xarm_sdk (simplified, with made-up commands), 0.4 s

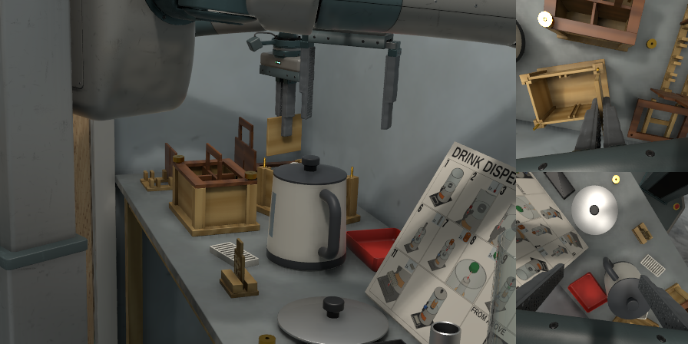R 406 -177 309, 0 0 -100, -35 94 0, 128. L 666 213 177, 0 0 -100, 8 100 0, 5. Base. Camera -662 -1063 597, 67 69 -27, 72 -69 3
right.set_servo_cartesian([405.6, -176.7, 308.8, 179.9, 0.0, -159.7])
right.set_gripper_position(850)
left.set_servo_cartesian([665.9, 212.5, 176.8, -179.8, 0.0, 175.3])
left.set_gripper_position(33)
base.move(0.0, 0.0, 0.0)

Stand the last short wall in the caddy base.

right.set_servo_cartesian([405.7, -176.8, 308.8, 179.9, 0.0, -159.7])
left.set_servo_cartesian([666.4, 212.7, 165.4, -179.8, 0.0, 175.3])
left.set_gripper_position(0)
